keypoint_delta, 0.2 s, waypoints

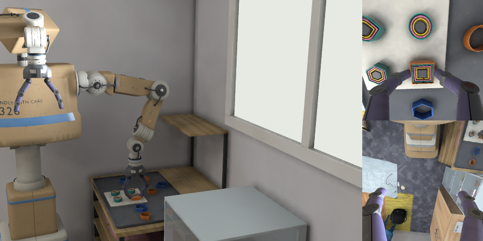R -487 268 1426, 0 100 0, 90 0 43, 126, tips 0 -74 146, 0 74 147. L -200 750 1812, 0 100 0, 93 0 36, 37, tips 0 27 146, 0 -27 146. Base. Camera 781, 0 21 98, 100 -1 0

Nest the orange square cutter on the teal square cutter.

R500500500500500500500500500 L500500500496500499505500502t500501500i500499500 B500500500
